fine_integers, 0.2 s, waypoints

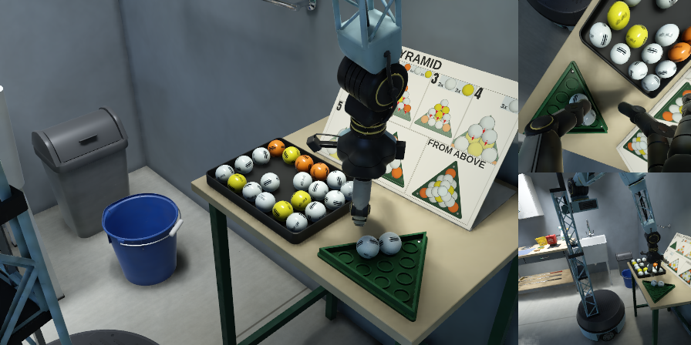R 428 -491 94, 15 6 -99, 91 39 16, 47, tips 0 -36 176, 30 125 157, 0 34 178, -30 122 160. Camera -353 -851 736, 66 51 -56, 59 -80 -3
42760,-49141,9435,16793,25413,2015,4662,0,-3607,17572,3034,12452,15677,0,3385,17797,-3034,12177,15962

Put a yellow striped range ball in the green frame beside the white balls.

42991,-46756,9414,19674,23070,1828,4682,0,-3627,17570,3034,12418,15716,0,3338,17788,-3034,12575,15568
